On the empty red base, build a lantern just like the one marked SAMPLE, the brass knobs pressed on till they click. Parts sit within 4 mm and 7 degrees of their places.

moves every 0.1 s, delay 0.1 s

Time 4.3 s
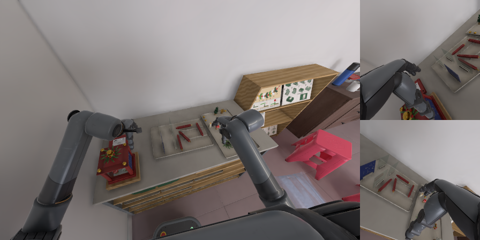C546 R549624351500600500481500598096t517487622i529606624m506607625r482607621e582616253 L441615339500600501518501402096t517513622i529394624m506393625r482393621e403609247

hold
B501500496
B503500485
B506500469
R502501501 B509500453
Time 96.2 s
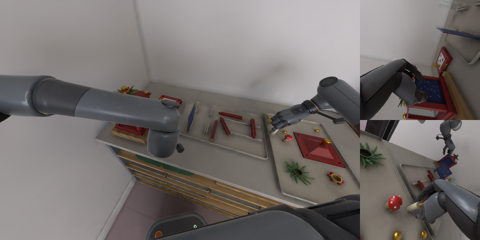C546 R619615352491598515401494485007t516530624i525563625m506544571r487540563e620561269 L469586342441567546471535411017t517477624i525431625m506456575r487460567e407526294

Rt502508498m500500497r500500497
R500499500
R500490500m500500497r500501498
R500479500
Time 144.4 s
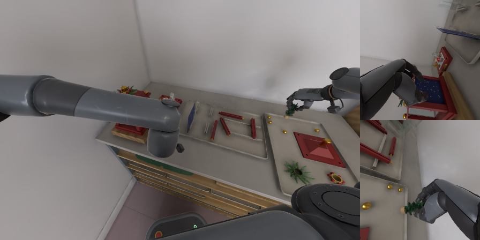C546 R646597374528594520442500581014t517532623i525563625m506561624r487541561e617527268 L469586342441567546471535411017t517477624i525431625m506456575r487460567e407526294

R493448501500496500500
R485448504499496500500t501505499
R475452506499496500500i500497499
R465461509500495500500
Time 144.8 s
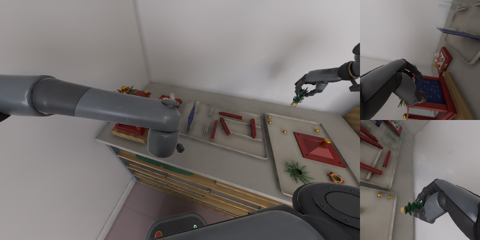C546 R642575375527594521437500578014t517532623i525563625m506561624r487541560e617523265 L469586342441567546471535411017t517477624i525431625m506456575r487460567e407526294

R456471511500495500500
R450482512500496500500r500501499
R447491513500496500500
R447496513500496500500
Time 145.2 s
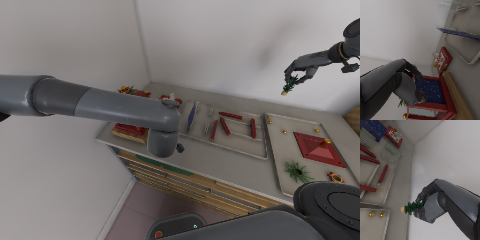C546 R622564380525594523432500574013t517532623i525563625m506561624r487542559e616522265 L469586342441567546471535411017t517477624i525431625m506456575r487460567e407526294

R446499513500496500500
R446500513500496500500t500506499
R446500513500496500500i500496499
R447500513500497501500e497508520
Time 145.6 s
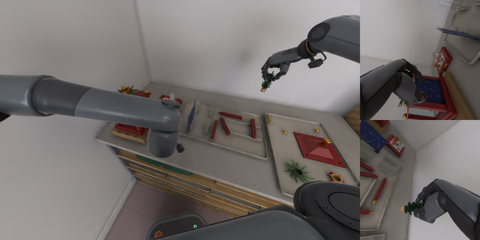C546 R598563385524594524428501569013t517532623i525563625m506561624r487542559e616524270 L469586342441567546471535411017t517477624i525431625m506456575r487460567e407526294

R446500514501497501500e495506523
R446500514501496500500e493507525
R446501513500496500500
R446500513500496500500
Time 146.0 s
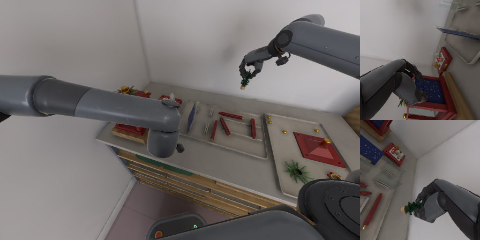C546 R575563391523594526425500566013t517532624i525562625m506561624r487542559e614528280 L469586342441567546471535411017t517477624i525431625m506456575r487460567e407526294

R446500513500496500500
R446500513501497500500
R447500513501497500500
R447499513500496501500
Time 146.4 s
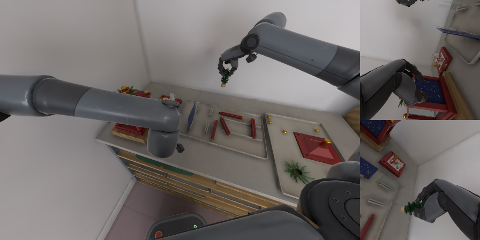C546 R551563397522594527421500562013t517532624i525562625m506561624r487542559e608533294 L469586342441567546471535411017t517477624i525431625m506456575r487460567e407526294

R447500513500496501500e474505530
R446500513501497500500e470503530
R446500513501497500500e467503529
R447500513500496500500
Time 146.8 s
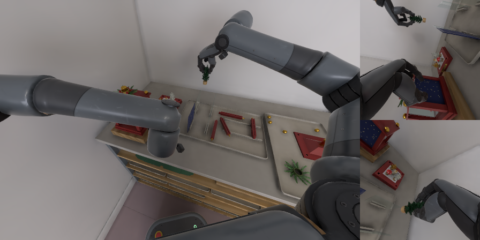C546 R527563403520594528418500558013t517532624i525562625m506561624r487542559e596535308 L469586342441567546471535411017t517477624i525431625m506456575r487460567e407526294

R447500514500496500500
R446500514501496500500
R446500513501497501500
R447501513501497501500
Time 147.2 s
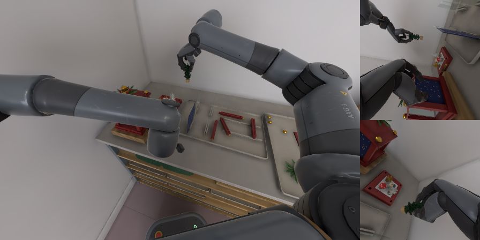C546 R504563409519594529415501553013t517532624i525562625m506561624r487542559e578537319 L469586342441567546471535411017t517477624i525431625m506456575r487460567e407526294

R447503513501496500500e451497513
R449510513501496500500
R453521512501496500500
R462534510500495500500
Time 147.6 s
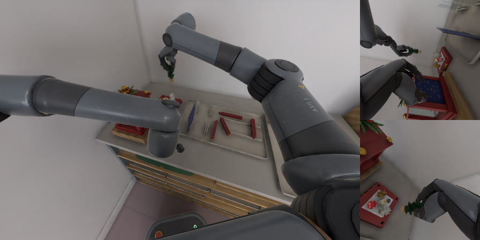C546 R481567415517594530412501548013t517532624i525562625m506561624r487542559e557537325 L469586342441567546471535411017t517477624i525431625m506456575r487460567e408526294

R475544507501495501500
R489545504501496501500
R498536502
R500521501
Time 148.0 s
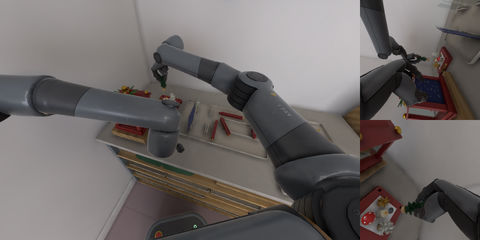C546 R471584417515594531409500542013t517532624i525562625m506561624r487542559e545545326 L469586342441567546471535411017t517477624i525431625m506456575r487460567e407526294

R500508500
hold
R499500499t502506499r500500499
hold
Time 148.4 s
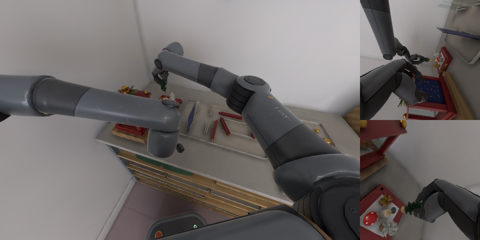C546 R471588417515594531409500542013t517532624i525562625m506561624r487542559e545548326 L469586342441567546471535411017t517477624i525431625m506456575r487460567e407526294

hold
hold
R501507499497500500500
R502515499495500501500
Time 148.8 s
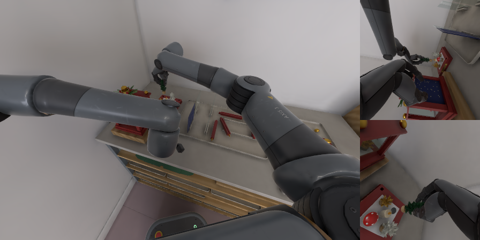C546 R471588417515594531409500542013t518532624i525563625m506561624r487542558e545548326 L469586342441567546471535411017t517477624i525431625m506456575r487460567e407526294

R501519500496500501500
R500519500
R500515500
R500511499e500501501
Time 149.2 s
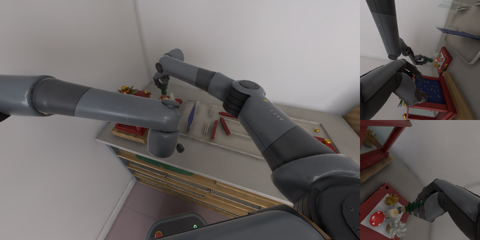C546 R472596417514596526409501542013t518532624i525563625m506561624r487542558e543551325 L469586342441567546471535411017t517477624i525431625m506456575r487460567e407526294

R500505499
Rt500506498m500498500
hold
hold
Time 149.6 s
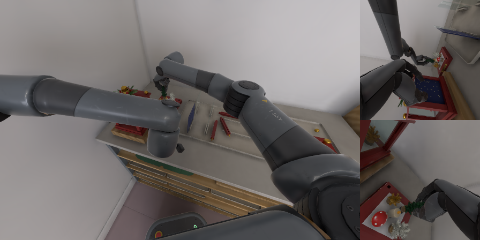C546 R471598417514595527409501542013t517532624i525563625m506561624r487542558e543551326 L469586342441567546471535411017t517477624i525431625m506456575r487460567e407526294

hold
R501503500499500498500
R501506500498500497500
R499506500
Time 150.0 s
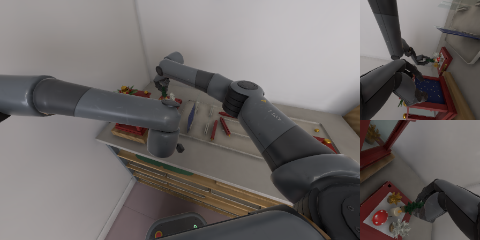C546 R472599417516595525409503542013t517532624i525563625m506561625r487542558e542551326 L469586342441567546471535411017t517477624i525431625m506456575r487460567e407526294

R500505500
R500504500
R500505499
hold
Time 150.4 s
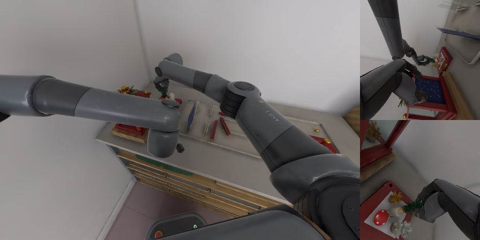C546 R472601417516595525409504542013t517532623i525563625m506561625r487542558e540552325 L469586342441567546471535411017t517477624i525431625m506456575r487460567e407526294

R500505500
hold
hold
hold
R500502499
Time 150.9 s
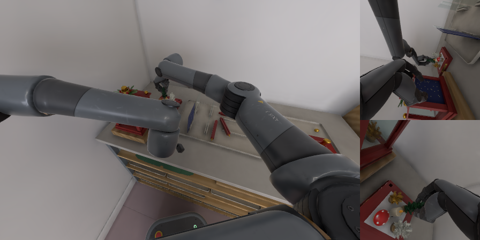C546 R472601417516595525409504542013t516532623i525562625m506561624r487542558e540552326 L469586342441567546471535411017t517477624i525431625m506456575r487460567e407526294

R500499500
R500498501
R500497501
R500499500
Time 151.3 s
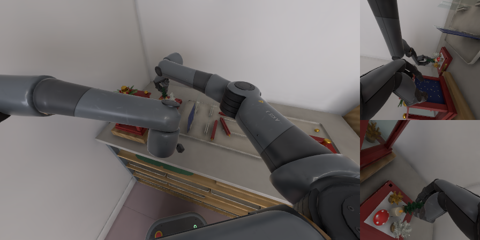C546 R472600417516595525409505542013t517532623i525562625m506561625r487542558e540551325 L469586342441567546471535411017t517477624i525431625m506456575r487460567e407526294

R500502500
R500505500
R500506500
hold
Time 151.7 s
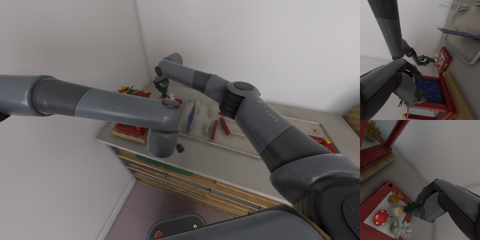C546 R471601417516595525409504542013t517532623i525562625m506561625r487542558e540552325 L469586342441567546471535411017t517477624i525431625m506456575r487460567e407526294

R502504500
hold
hold
hold
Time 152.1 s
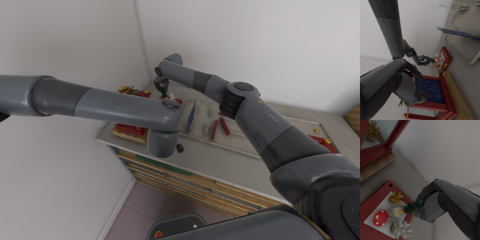C546 R472601417516595525409504542013t517533623i525563625m506561625r487542558e540552325 L469586342441567546471535411017t517477624i525431625m506456575r487460567e407526294

R501503500
R501502501
R501502501
R500502500
hold
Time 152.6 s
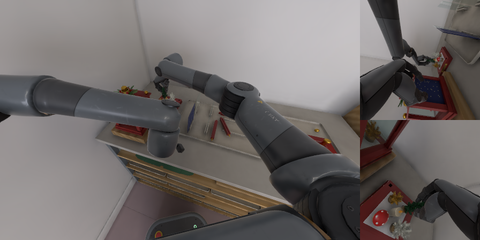C546 R471601417516595525409504542013t517533623i525563625m506561625r487542558e540552325 L469586342441567546471535411017t517477624i525431625m506456575r487460567e407526294

R500502500
R499502500
hold
R500503500
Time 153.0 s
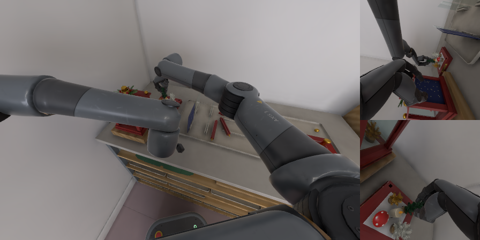C546 R471601417516595525409504542013t517533623i525563625m506561625r487542558e539552325 L469586342441567546471535411017t517477624i525431625m506456575r487460567e407526294

R501504500
Rt502505499m500497499
hold
hold
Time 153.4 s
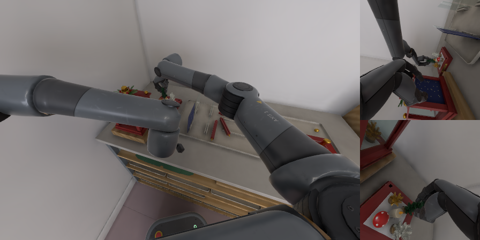C546 R471601417516595525409504542013t517533623i525563625m506561625r487542558e539552325 L469586342441567546471535411017t517477624i525431625m506456575r487460567e407526294

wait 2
R501501501
R501497501
R501495500
R501493500
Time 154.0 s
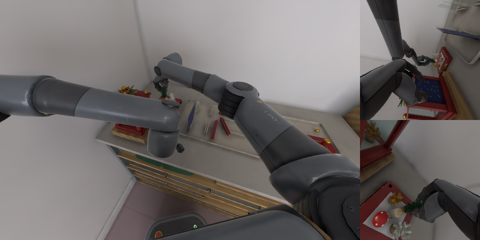C546 R471600417516595525409505542013t518532624i525563625m506561624r487542558e539552325 L469586342441567546471535411017t517477624i525431625m506456575r487460567e407526294

hold
hold
R500501500
hold
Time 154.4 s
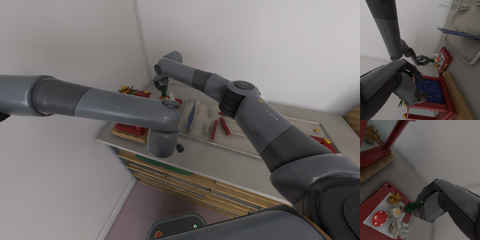C546 R471599417516595525409505542013t518532624i525563625m506560624r487542558e539551325 L469586342441567546471535411017t517477624i525431625m506456575r487460567e407526294

hold
hold
Rt499505499
hold
hold
